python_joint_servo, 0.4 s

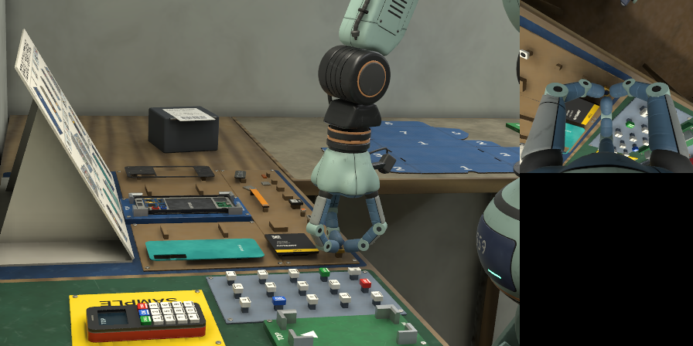R joints -20 24 126 -7 23 -70, 347 137 11, 0 0 -100, -11 99 0, 10, tips 0 -12 133, 12 7 133, -12 7 133. Torso joints 274. Base. Camera 622 1274 435, -13 -96 -26, -99 12 6
arm.servo_j([-0.355, 0.418, 2.192, -0.118, 0.404, -1.217])
arm.gripper.move(0.010)
arm.move_thumb(0.000, -0.012, 0.133)
arm.move_index(0.012, 0.007, 0.133)
arm.move_middle(-0.012, 0.007, 0.133)
torso.move(0.274)
base.move(0.000, 0.000, 0.000)

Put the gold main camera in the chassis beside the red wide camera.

arm.servo_j([-0.354, 0.392, 2.189, -0.111, 0.433, -1.225])
arm.gripper.move(0.007)
arm.move_thumb(0.000, -0.011, 0.132)
arm.move_index(0.011, 0.006, 0.132)
arm.move_middle(-0.011, 0.006, 0.132)
